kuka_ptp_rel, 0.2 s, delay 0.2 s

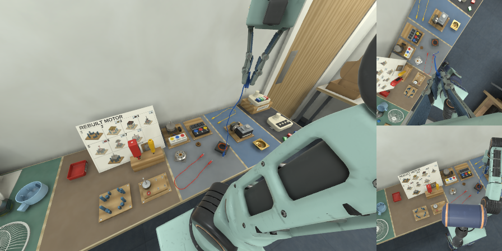R joints -27 -15 -53 83 -12 105 14, 263 -220 590, 0 0 -100, -68 -74 0, 10. Torso joints 438. Base. Camera -5 101 758, 65 -30 -70, -41 -91 0

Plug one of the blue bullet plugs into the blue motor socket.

PTP_REL {A1 1.17, A2 -1.84, A3 -0.02, A4 3.09, A5 -1.42, A6 -2.09, A7 0.11}
GRIP(0.0)
